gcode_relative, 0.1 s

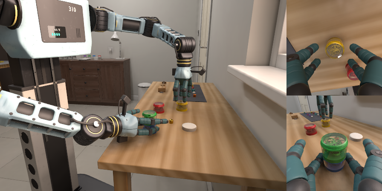R 460 18 818, 30 93 -19, 95 -31 0, 112, tips 19 -66 131, 19 66 131, -19 30 137, -19 -30 137. L 494 277 844, 0 0 -100, 5 -100 0, 61, tips 19 39 131, 19 -39 131, -19 -39 131, -19 39 131. Base. Camera 736 -501 1077, -48 84 -27, 87 49 -2

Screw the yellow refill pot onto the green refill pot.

T2 G91 G1 X-1.2 Y-0.2 Z-8.7 A0.0 B0.0 C0.0 S55.6
T2 M100 (thumb) 0.0 -6.0 0.1
T2 M100 (index) 0.0 5.8 0.1
T2 M100 (middle) 0.0 5.6 0.1
T2 M100 (ring) 0.0 -5.3 0.0
